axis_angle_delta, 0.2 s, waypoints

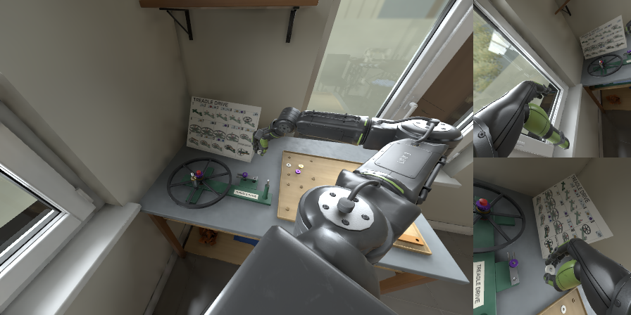R 359 -527 173, -1 -2 -100, 96 -28 0, 15, tips 14 30 124, 24 59 126, 6 62 126, -10 43 56, -22 41 51. L 205 270 500, 24 -11 -97, -87 43 -26, 96, tips 15 12 123, 21 -106 124, 4 -106 125, -13 -107 122, -28 -104 102. Base. Head -48 42. Camera 75 -63 618, 50 -55 -67, -74 -67 0

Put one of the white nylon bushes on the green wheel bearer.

right position: 1.3 2.5 0.3; rotation: 0.00 0.00 1.00 5.5; gripper: 0.0; thumb: 0.0 1.1 -0.3; index: -0.1 -0.3 -0.1; middle: 0.0 -0.8 -0.3; ring: 0.0 0.0 0.0; little: 0.0 0.0 0.0
left position: 0.1 0.0 0.0
base: 0.0 0.0 0.0
